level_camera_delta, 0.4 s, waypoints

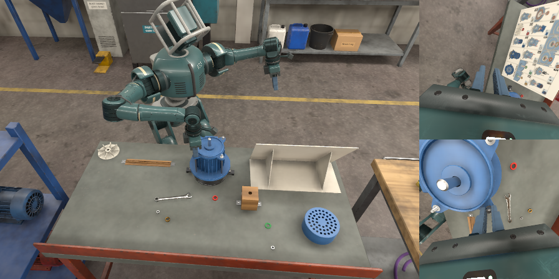R -76 873 823, 0 100 0, 16 0 -99, 12. L 314 751 1151, 21 96 -18, -6 -17 -98, 19. Base. Camera 1839, -1 69 72, 100 1 0

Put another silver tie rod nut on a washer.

R500501501500601500489 L500500500 B500500500
